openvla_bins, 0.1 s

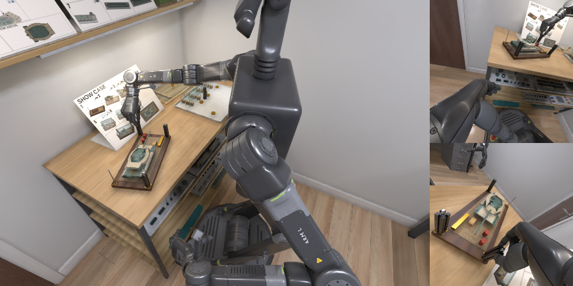R -401 -103 1102, -1 74 68, -13 67 -73, 4, tips 15 33 124, 16 60 125, 6 44 66, -10 41 59, -20 38 54. L -75 322 743, 32 -1 95, 95 2 -32, 96, tips 15 12 123, 21 -106 124, 4 -106 125, -13 -107 122, -28 -104 102. Base. Camera 804, 1 -71 -70

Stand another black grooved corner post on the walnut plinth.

128 129 128 128 128 128 0 128 128 128 128 128 128 128 128 128 128 128 128 128 128 128 128 128 128 128 128 128 255 128 128 128 128 128 128 128 128 128 128 128 128 128 128 128 128 128 128
